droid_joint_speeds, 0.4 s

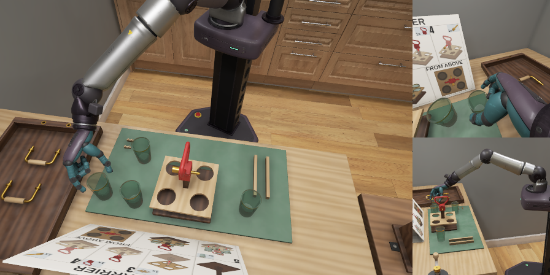R joints -1 71 -28 60 -79 -42 131, 794 -29 100, 16 59 -79, 97 -26 1, 45, tips 15 5 124, 15 87 125, 6 44 74, -10 40 66, -22 39 60. Torso joints 725. Camera 955 375 734, -55 -26 -79, -48 88 5

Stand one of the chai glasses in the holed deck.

[0.01, 0.05, 0.01, -0.03, 0.02, 0.01, -0.02, 0.64, 0.000, 0.020, 0.000, 0.000, -0.018, 0.000, 0.000, 0.000, 0.000, 0.000, 0.000, 0.000, 0.000, 0.000, 0.000, 0.000]
